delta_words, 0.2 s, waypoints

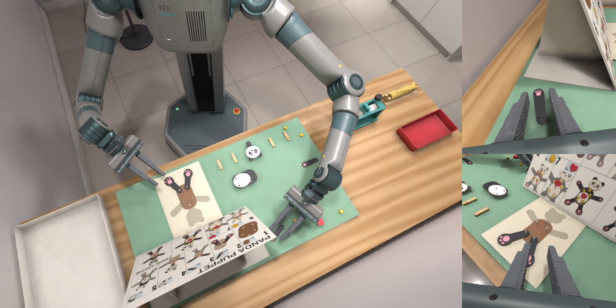R -252 913 296, 66 65 -39, -50 0 -86, 31. L 175 966 117, -55 60 -58, -73 0 69, 37. Base. Camera 1005, 1 92 39, 100 -1 0

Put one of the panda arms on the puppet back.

R right 0 L down 8 near 1 tipaway 0 B500500500
